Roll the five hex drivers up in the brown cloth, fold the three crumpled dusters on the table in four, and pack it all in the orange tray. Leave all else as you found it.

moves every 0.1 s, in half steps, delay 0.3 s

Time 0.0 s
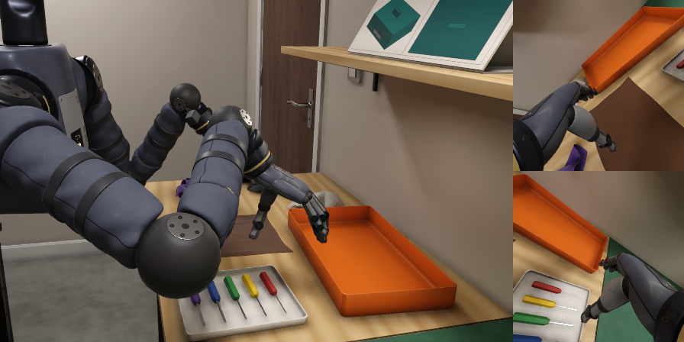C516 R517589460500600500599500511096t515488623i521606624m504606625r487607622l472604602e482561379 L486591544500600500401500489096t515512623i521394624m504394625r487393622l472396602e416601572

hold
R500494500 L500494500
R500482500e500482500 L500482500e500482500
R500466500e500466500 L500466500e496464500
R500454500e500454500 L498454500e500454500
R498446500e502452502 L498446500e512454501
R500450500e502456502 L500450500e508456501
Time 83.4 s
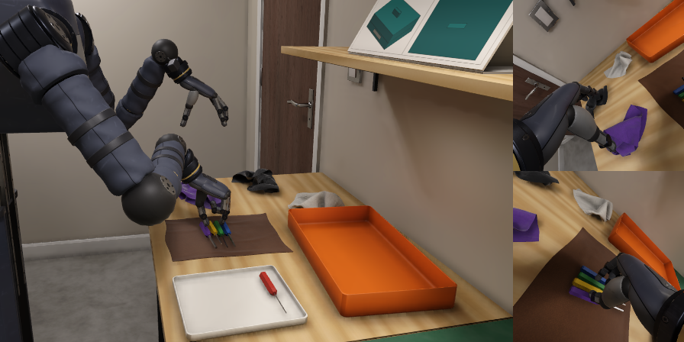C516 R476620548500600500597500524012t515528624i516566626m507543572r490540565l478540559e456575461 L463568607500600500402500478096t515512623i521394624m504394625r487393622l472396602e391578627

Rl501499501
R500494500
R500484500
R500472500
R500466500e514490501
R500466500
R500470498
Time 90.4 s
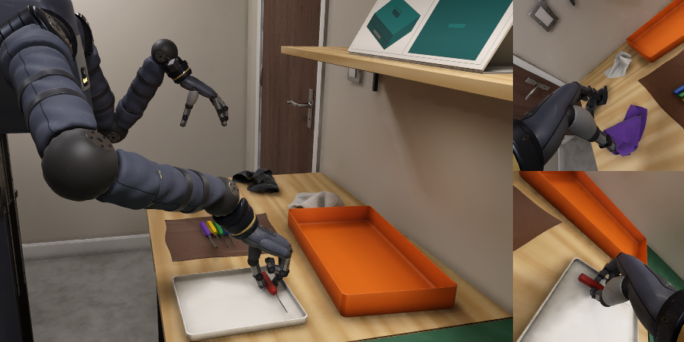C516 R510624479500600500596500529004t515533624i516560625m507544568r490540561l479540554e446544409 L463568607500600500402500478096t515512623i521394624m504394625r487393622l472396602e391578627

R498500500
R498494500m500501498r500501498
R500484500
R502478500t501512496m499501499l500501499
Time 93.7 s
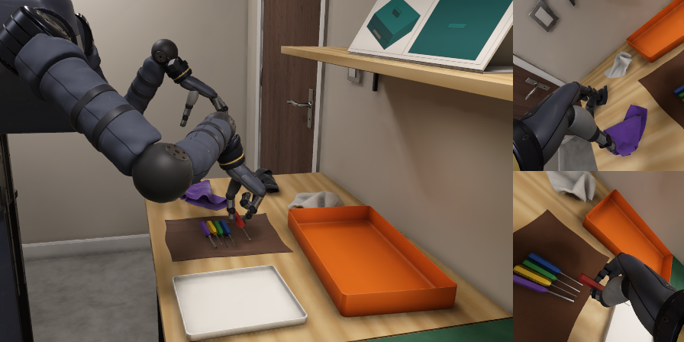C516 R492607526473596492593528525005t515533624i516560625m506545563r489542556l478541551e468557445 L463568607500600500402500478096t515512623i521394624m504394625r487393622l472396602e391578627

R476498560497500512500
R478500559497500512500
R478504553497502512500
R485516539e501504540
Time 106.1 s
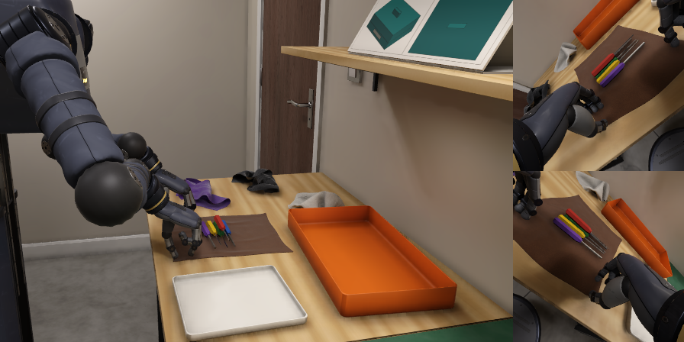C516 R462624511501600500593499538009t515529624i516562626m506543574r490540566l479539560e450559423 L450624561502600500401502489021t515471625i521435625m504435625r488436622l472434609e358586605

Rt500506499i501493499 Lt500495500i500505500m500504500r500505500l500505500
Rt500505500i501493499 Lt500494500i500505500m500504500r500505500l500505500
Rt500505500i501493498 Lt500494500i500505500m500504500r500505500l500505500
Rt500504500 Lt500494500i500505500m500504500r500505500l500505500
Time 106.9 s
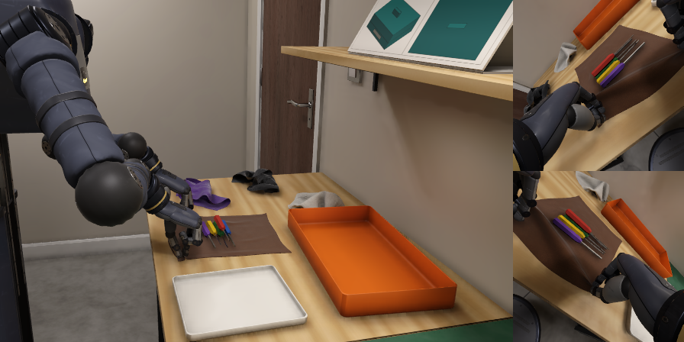C516 R463624511502600500593498538000t515537625i517550625m506543574r490540566l479539560e450559423 L450624561502600500401502489000t514459625i521447626m504446625r487449622l472447609e358586605

Rt501512495i502487495m500500497r500500497l501500497 Lm500505500
Rt501512495 Lt501494498m500501499
Rm500500497r500500497l501501497 Lt501489497i499506498m500502499
Rm500500497r500500497l501500497 Lt502486495i499508497m500502498
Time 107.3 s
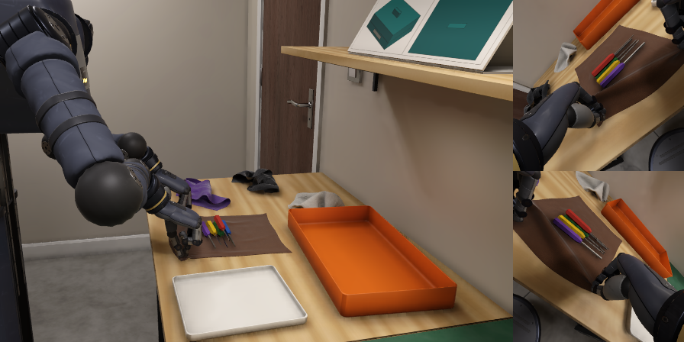C516 R462624511501600500593499538000t515540625i517550625m506544573r490540565l479539558e450559423 L450624561502600500401502489000t514458625i521449626m504451626r487453622l472451609e358586605

Rm500500497r500500497l500500498
Rm500500497r500500497l500500498
R502500500m500500497r500500497l500500498 L502500500t502488496
R504500502m500500497l500501498 L504500500
Rm500500497r500501497l500501498
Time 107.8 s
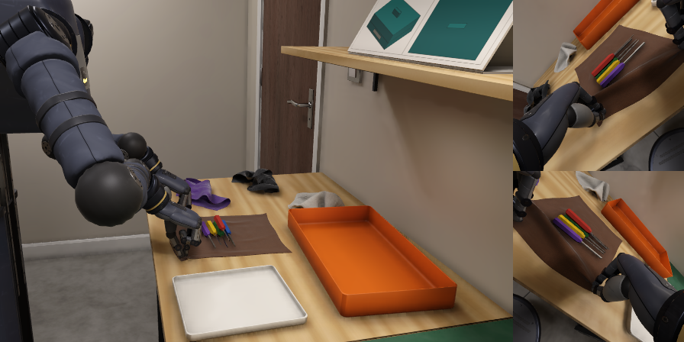C516 R462624511502600500593499538000t514540625i517549625m506544569r490540561l479539555e450559423 L450624561502600500401502489000t514456625i522449626m504451625r487453622l472452609e358586605

R504500502m500500497 L504500500
Rm500501498l500501499 L504500502
R504502502r499501499l500501499 L504500502
Rm500501499 L504500500
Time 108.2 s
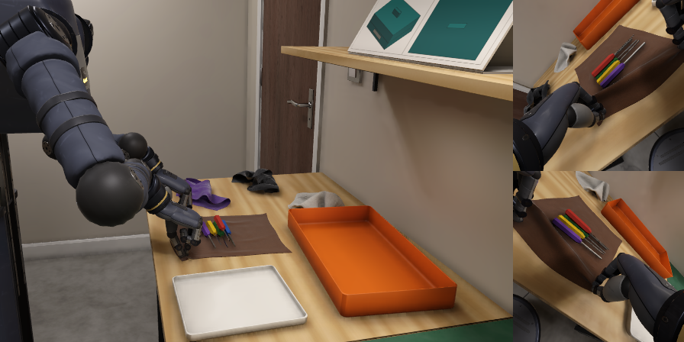C516 R463624512501600500593499538000t514540625i517549625m506544565r490540558l479540552e451559423 L450624561502600500401502489000t514456625i522449626m504451625r487453622l472452609e359586604

R504500500r500502499 L504500500
hold
hold
hold
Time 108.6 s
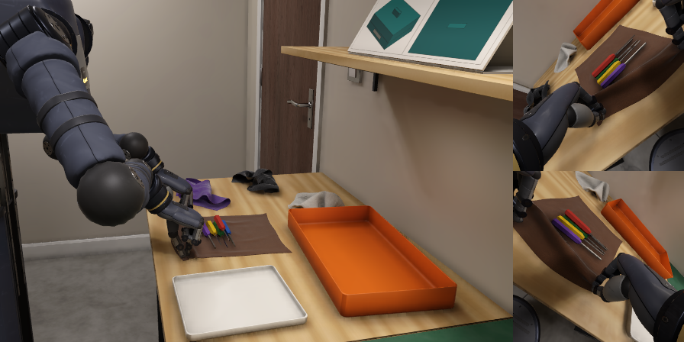C516 R464624512501600500593499538000t514540625i517549625m506545563r490542556l478541551e451559423 L451624562502600500401502489000t514456625i522449626m504451625r487453622l472452609e359586604

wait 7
R502498500 L502496500
R502492502500500502500 L504492500500500502500e512502505
R504486502500500504500 L506488500500500504500
R506484502498500506500 L504484500500500506500
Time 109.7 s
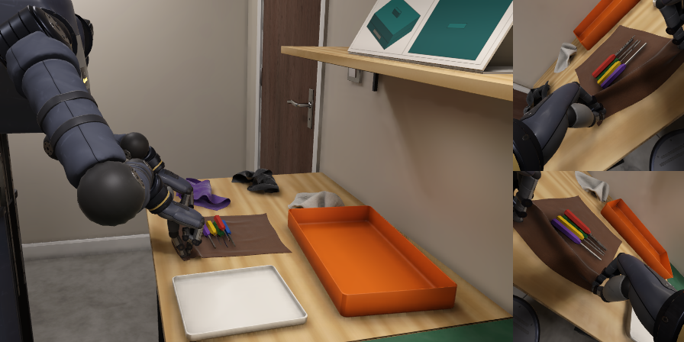C516 R464624512501600500593499538000t514540625i517549625m506545563r490543556l478541551e451559423 L451624562502600500401502489000t514456625i522449626m504451625r487453622l472452609e360586604

R508482501498500506500 L506482500500500506500
R506482502498500506500r499500500l500501500 L506482502500500506500t501498499i499502499m500499500r500498500l501499500
R506482500498500506500 L506482502500500506500t501499499r500496500l501496500
R506482502 L506482502500500506500t501498499
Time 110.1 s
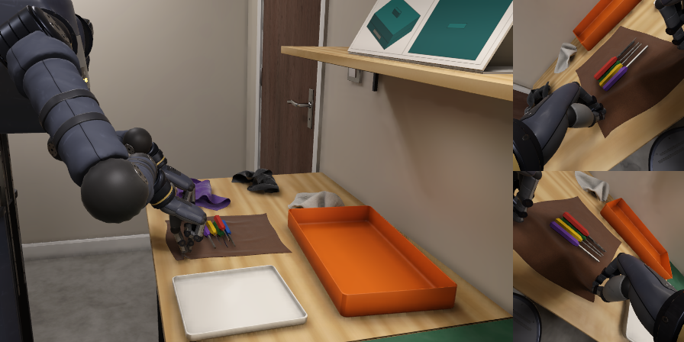C516 R465621512498600499593502538000t514540625i517549625m506545563r490543556l478541551e453558424 L452621562498600500401498489000t514456625i522449626m504451625r487453622l472452609e363587604

R506484502498500504500i501491496 L504486500500500506500l500497500
R504490502 L504490500t501496499i500503499m500501500
R502494500500500502500t502508497i501494498m500500499r500501499 L502494500
Rt502505498i501497499m500500501r500500501l501499501
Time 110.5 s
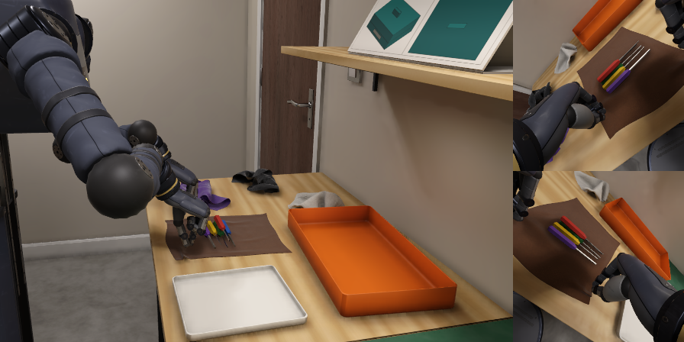C516 R466617513494600498592506538000t514540625i517549625m506545563r490543556l478542551e455556424 L453617562494600500401494489000t514457625i521448626m504450625r487449622l473448609e367588603

Ri501497499m500499503r500499502l501499502 Lt501497499
Rt501504498m500499504r500499503l501499503
Rt501503499i500501500m500499505r500499504l501499504
Rt501504499m500500505r500499504l501499504
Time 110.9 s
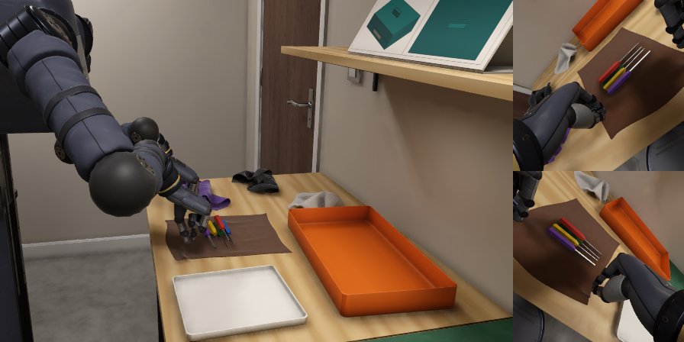C516 R466617513494600497592507538000t514538625i517549625m506545564r490543557l478541552e455556424 L453617562493600499401493489000t514457625i522448626m504450625r487449622l473447609e368589603

Rt501505499i500501500m500500504r500499503
hold
Rr500500501
Rt501504498i500502500m500500501l500499501
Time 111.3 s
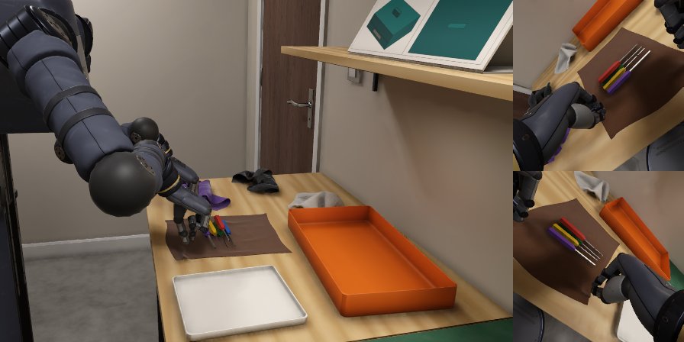C516 R466617513494600497592507538000t514537625i518548625m506544570r490541562l479540556e455556424 L453617562493600499401493489000t514457625i522448626m504450625r487449622l473447609e368589603

Rr500500501
hold
Rt501506499i500500499 Li500502499
Rt501506499m500500499r500500499l500501499
Rm500500498r500500498l500501498
Rt501505498i500502500 Li499503499
Rt501504498i500502500r500500499l501500500
Ri500502500m500500501r500500501
Rt500505498i500501500m500500501r500500501 Li500503499
Rm500500499r500500499l500500499
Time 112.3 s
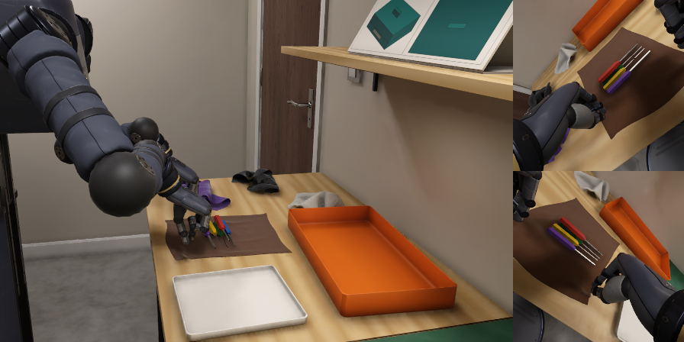C516 R466617513494600497592507538000t514537624i518548625m506544569r490541561l479540556e455556424 L453617562493600499401493489000t514457625i521448626m504450625r487449622l473447609e368589603

Rr500500499
Rt501505499
hold
Ri500502500
hold
Rr500500499
Ri500502500
Ri500502500
Ri500502500
Ri500502500
Ri500502500
Rt500504498i500502500
Ri500502500
Ri500502500
Rt501504499
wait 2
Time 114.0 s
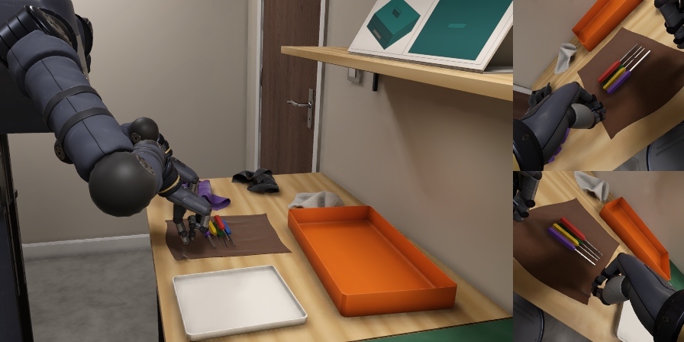C516 R466617513494600497592507538000t514537624i519548625m506544569r490541560l478540555e455556424 L453617562493600499401493489000t514457625i522448626m504450625r487449622l473447609e368589603

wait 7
Ri500503500
Ri500503500
Ri500503500
Ri500502500
Ri500502500
hold
hold
hold
Li500502499
hold
hold
Lt500497498
hold
Li499503499
Lt500496499
R500502500t500501499i500505501r500500501 Lt500499500i500501500m500498500r500498500l499498500
R498504500t500494500i499513502m500500503r500500502l500500502 L498502500t500508501i500492501m500490501r500491500l499493500
R496506500500500498500t500486500i498522502m500500505r500499505 L496506500t500518500i500484501m500484500r500483501l499484500
R494506498t500486500i497522501m500500505 L494508498500500498500t501519500i499482501m500482500r500487500l500486500
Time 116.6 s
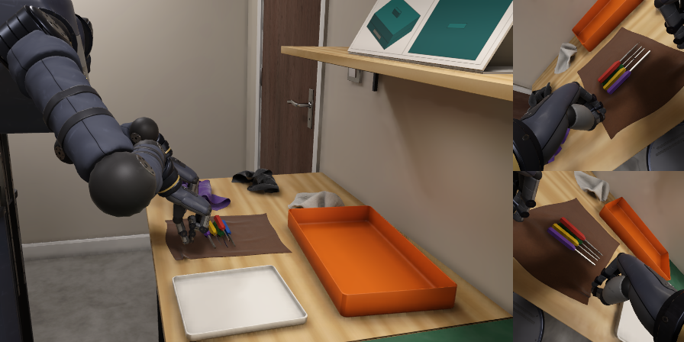C516 R466617513494600497592507538000t514537624i519548625m506544569r490541560l478540555e455556424 L453617562493600499401493489000t514457624i522448626m504450625r487449622l473447609e368589603

R494508498500500498500i498513498r500500502l500500502 L494510498500500496500i499488500r500491499l500490500
R494510498502500496500t501497500r500500501 L494510498i500495499r500494499l501493500
R494510500r500500501 L492510499500500498500t500501500i500499499r500496500
R494510500502500498500t501501501i499500500l501500501 L492508499500500496500i500500499
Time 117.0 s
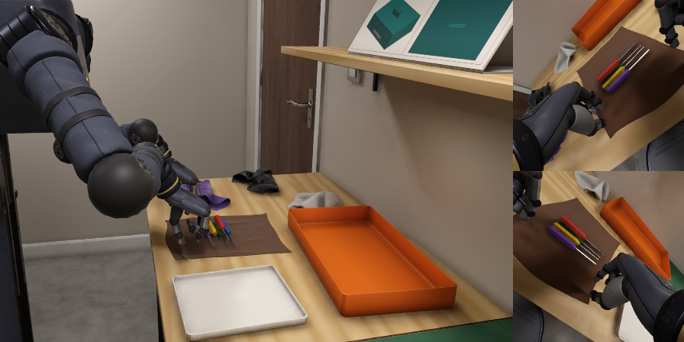C516 R465618512495600498592506538016t514524624i516568627m506544573r490540565l478540557e454557424 L453618562494600500401494489027t515474624i521432627m503433625r487434622l472432609e366588604

R494510500500500498500 L494510500
R494510498500500496500t500501500e498502500 L494510498500500496500
R494508498t500501500l500499501 L494508498
R496504498t500501500 L496506500
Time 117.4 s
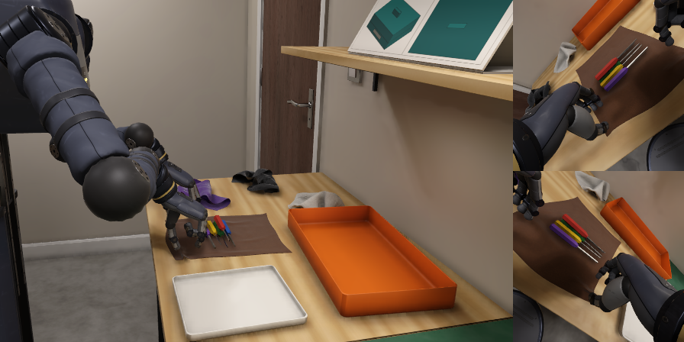C516 R464620512496600499592504538019t515523624i515571626m506544574r490540566l479540559e452558423 L451620562497600500401497489032t515477624i521430625m503429625r487429622l472427609e363587604

R498502500 L498502500
R498502500
L500500500
R500500500
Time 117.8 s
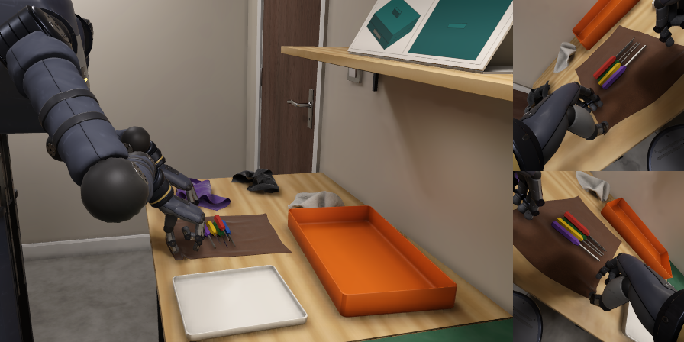C516 R463622512498600499593502538018t515524624i515571626m506544574r490540566l479539560e452558423 L450622561498600500401498489032t515477624i521430625m503429625r487429622l472427609e361587604

hold
R500502500 L500502500
R500506500t500501500 L500506500
R500510500 L500510500
R500510500 L500512500
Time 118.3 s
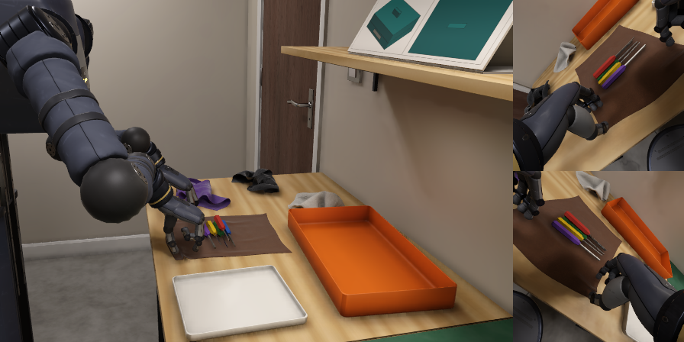C516 R463622512498600499593502538017t515525624i515571626m506544574r490540566l479539560e452558423 L450622561498600500401498489032t515477624i521430625m503429625r487429622l472427609e361587604

R500510500 L500512500
R500510500 L500510500
R500508500 L498506500
Rt500501500i500499500 Lm501500500
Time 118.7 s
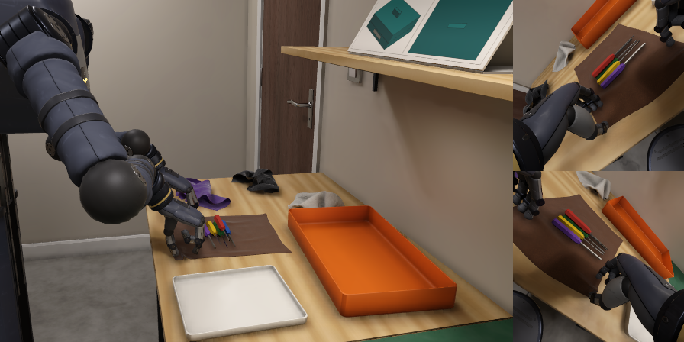C516 R463624512498600499593502538017t515525624i515571626m506544574r490540566l479539560e452559424 L450624561498600500401498489032t515477624i521430625m503429625r487429622l472427609e361587604

R498504500500500500500t501505499i501495499m500500499r500500499l500501499
Rt501510498i501490498m500500497r500500497l501500497
Rl501501497
R500504500t500505499m500500497r500500497
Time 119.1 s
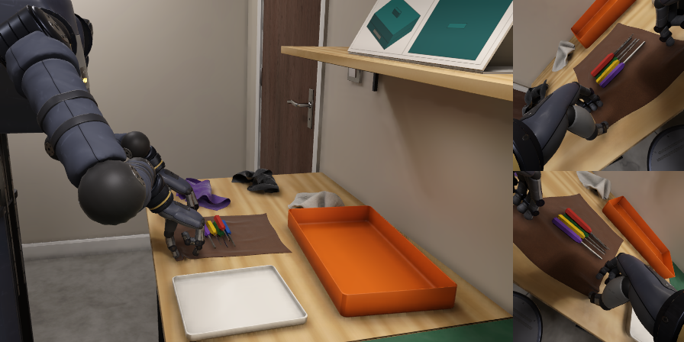C516 R463624512499600499593501538016t515526624i515570625m506544574r490540566l479539560e451559424 L450624561499600500401499489032t515477624i521429625m504430625r487429622l472427609e361587604

Rt500501500i500498500m500500497r500500497l501500497
Rt500499501i500500501m500500497r500500497l500500498
Rm500500497l500500498 Lt500499500i500501500m500501500r500502500l500501500
Rt500504499i500496499m500500497r500501498l500501498 Lt500495500i500504500m500505500r500505500l500504500
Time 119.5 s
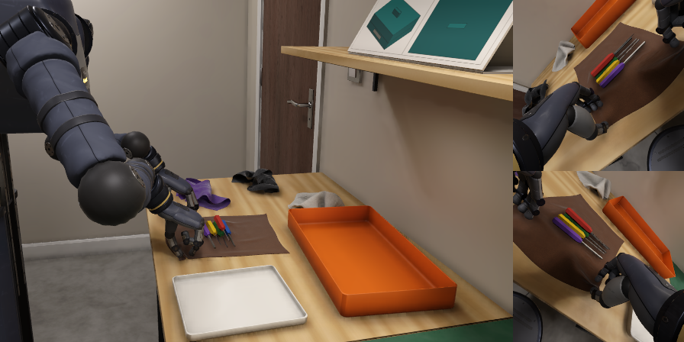C516 R463625512499600499593501538003t516534623i516561624m506544570r490540563l479540557e451559424 L450624561499600500401499489032t515477624i521430625m504430625r487429622l472427609e361587604

Rt500506498i501493498m500500497r500501498 Lr500505500
Rt500506498m500500497r500501498l500501498 Lt500496500i500504500m500505500r500506500l500505500
Rm500501498r499501498l500501498 Lt500496500i500504500m500505500r500506500l500505500
Rt500502500m500501498 Lt500496500i500504500r500506500l500506500
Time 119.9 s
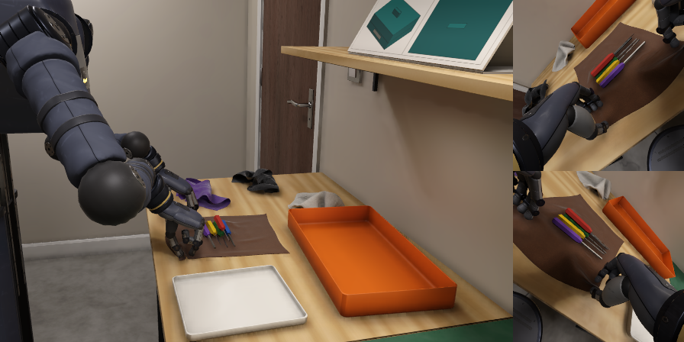C516 R463625512499600499593501538001t516536623i516559624m507544566r490540560l479540554e451559424 L451624561499600500401499489027t515474624i521431625m504432625r487432622l472429609e361587604

Rt500502500r500501498 Li500504500m500505500r500506500l500506500
Ri500498500 Lt500496500i500504500m500505500r500506500l500506500
Rt500503500i500497500r500501499 Lt500496500i500504500m500505500r500506500l500506500
Rr499501499 Lt500496500i500504500m500505500r500506500l500506500
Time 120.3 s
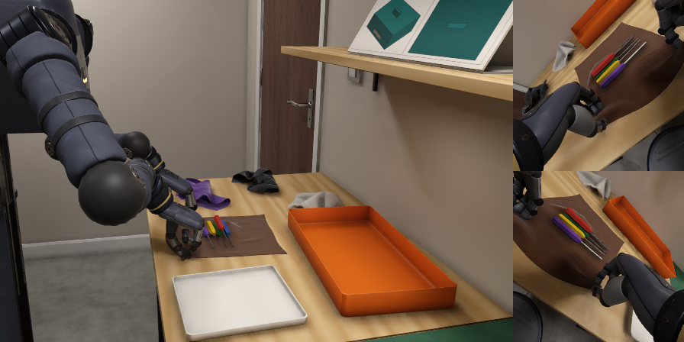C516 R463625512499600499593502538000t516539622i517556623m507545563r490541557l478541552e451559424 L451624561499600500401499489018t515469624i521435625m504438625r487440622l472436610e361587604

Rt500504499i500496499 Lt500496500i500505500m500505500r500506500l500506500
Rt500505499i501495499r500501499 Lt500496500i500505500m500505500r500506500l501506500
Rl500500499 Lt500496500i500505500m500505500r500505499l501506500
Lt500495500i500505500m500505500l501505499
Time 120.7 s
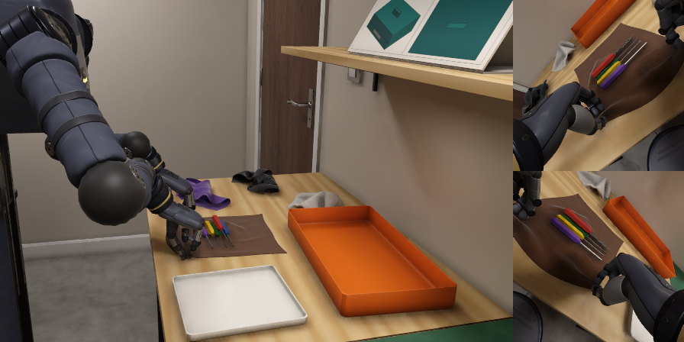C516 R463625512499600499593502538000t516540622i516555624m507545563r490542556l478541551e451559424 L450624561499600500401499489009t515465624i521440625m504443625r487447622l472443610e361587604

Rt500506498i501494498 Lt500495500i500505500m500505500
Lt500495500i500505500m500505500
Lt500493499i500506499m500501499
Lt500497499i500507498
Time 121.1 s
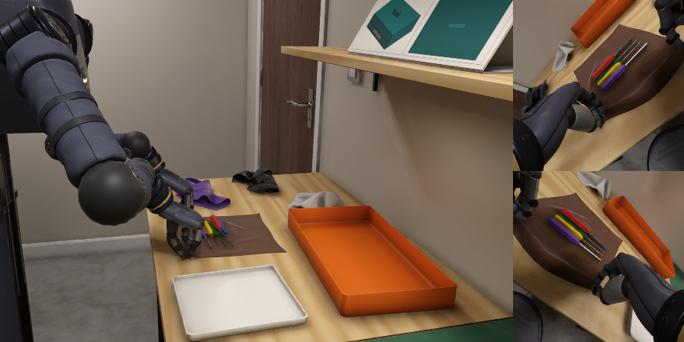C516 R463625512499600499593502538000t516540623i517555624m507545563r490543555l478541551e451559424 L451624561499600500401499489000t515461625i521445626m504449626r487453621l473451609e361587604

Lt500492497i499505498m500504498
Lt501488496i499507498m500506498
Lt501485495i499507497
hold
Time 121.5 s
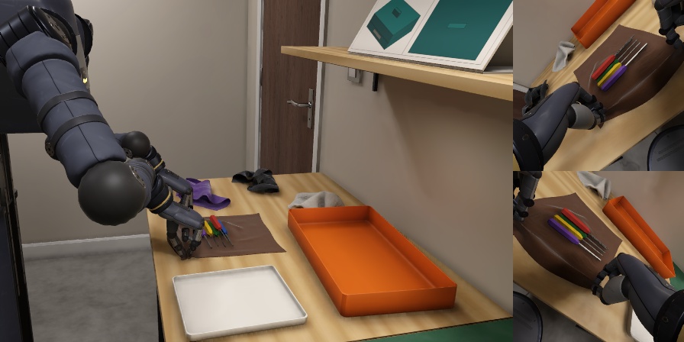C516 R463625512499600499593501538000t516540623i517555624m507545563r490543555l478541551e451559424 L450624561499600500401499489000t515461625i522448626m504448626r487453621l473451609e361587604

hold
hold
hold
hold
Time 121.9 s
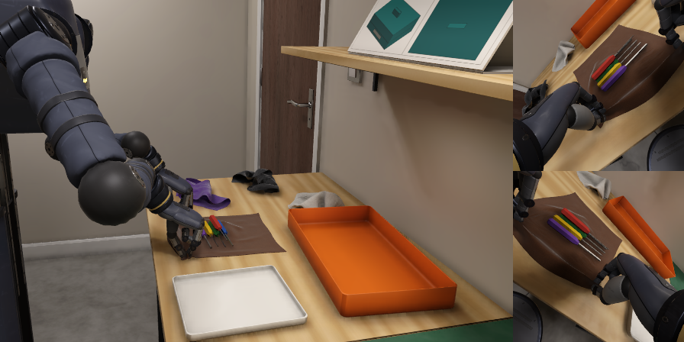C516 R463625512499600499593501538000t516540623i517555624m507545563r490543555l478541551e451559424 L450624561498600500401499489000t515461625i522448626m504449626r487453621l473451609e361587604

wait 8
R500500500t500508497i501492497 L500504502t502483494i498509497m500506497
R502498500500500502500t501514495i502486495r500500501l500500501 L500502502500500502500t502477491i498512495m501508496
R504492500498500504500t501515494i502485494 L502496502500500504500
R506486500498500506500i503485494 L504490502500500506500t503476491
R506482502498500506500t502516494 L508482503497500508500
R508480503497500508500r500500499l501500499 L508478503497500508500
R510480503497500508500t501516494i502484493 L508480503499500508500
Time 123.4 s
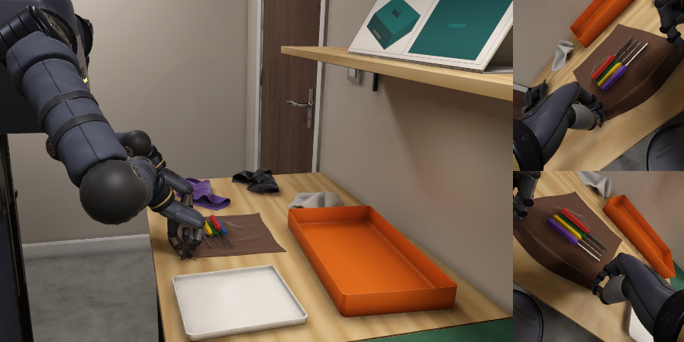C516 R464623512496600498592504538000t516540623i516554624m507545563r490543556l478541551e452558424 L451623561496600500401496489000t514460625i521448626m505449626r487453621l473451609e362587604

R512480501495500510500 L510480503499500510500
R512482501495500512500 L514482505499500512500
R516484503495500514500e525482510 L518484505499500514500
R518486505495500514500 L520486505499500516500
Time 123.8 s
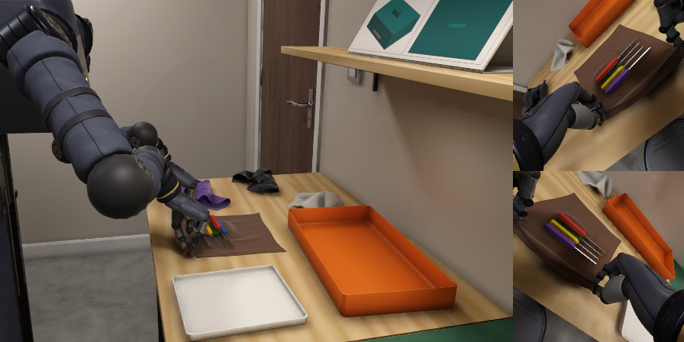C516 R466619512490599496592511538000t516541623i517555624m507545563r490543556l478541551e455556424 L452619562489599499401489489000t514460625i521447626m505449626r487453621l473451609e367589603

R518486505493500516500 L520486505499500518500
R520488503493500516500 L520488505499500516500
R520488503495500516500 L520490503499500516500
R522492506495500516500 L520492505499500518500
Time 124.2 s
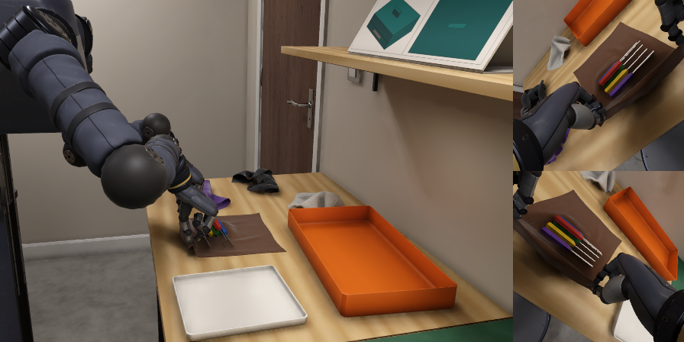C516 R468616513480598492590522537000t516541623i517555624m507545563r490543556l478541550e460553427 L456616563478598498403478489000t514460625i521447626m505449626r487453621l473451609e377590601

R522496506493500516500 L522494506499500518500e550498495
R524498506493500516500 L524498506499500518500e552494502
R522498506493500516500 L524500506499500518500e550492505
R520498505495500516500 L520500505497500516500e543492509
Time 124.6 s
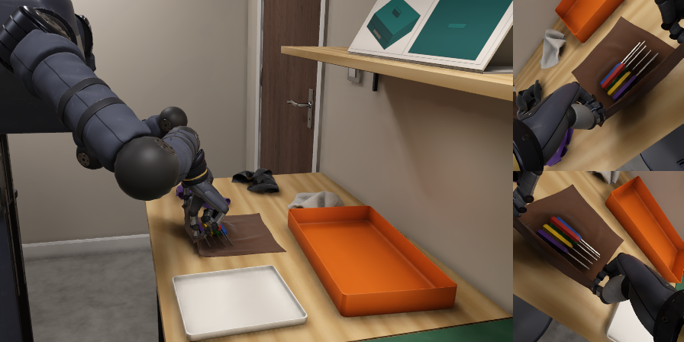C516 R473614514469594487587534536000t516541623i517555624m507545563r490543556l478541550e464551430 L460614564466594496407466490000t515460625i521447626m505449626r487453621l473451609e388591599

R516498503495500512500 L516498505499500512500e537492511
R512498503497500508500 L510498503499500508500e527492512
R506500502498500506500 L506498502500500506500e519492513
hold
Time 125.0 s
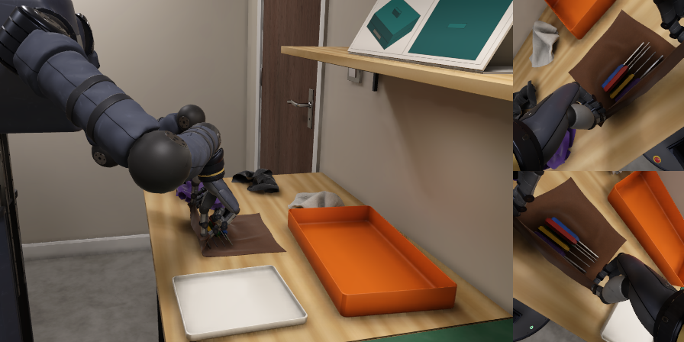C516 R476613515459589483583545534000t516541623i517555624m507545563r490543556l478541550e467549434 L464614565456589495411455490000t515459625i521447626m505449626r487453621l473451609e397589600

hold
hold
hold
hold
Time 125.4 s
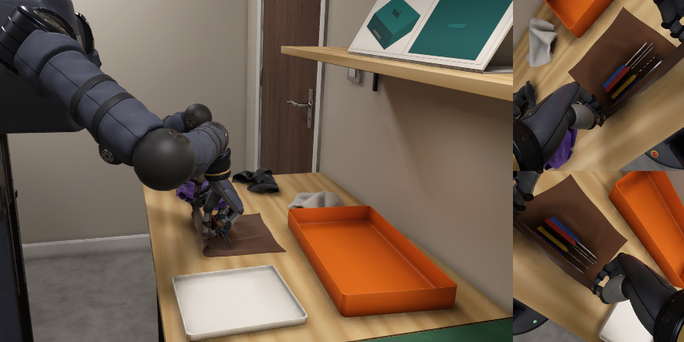C516 R477613515456588482582547533000t516541623i517555624m507545563r490543556l478541550e468549435 L464613566453588495412453490000t515459625i521447626m505449626r487453621l473451609e400588602

R502500500 L502502500
R506500500 L506502502
R510500503 L510500503
R514502503500500502500 L514500503500500502500
R516502503 L516502505e518494505
R518502503500500502500 L518502505500500502500e521490513
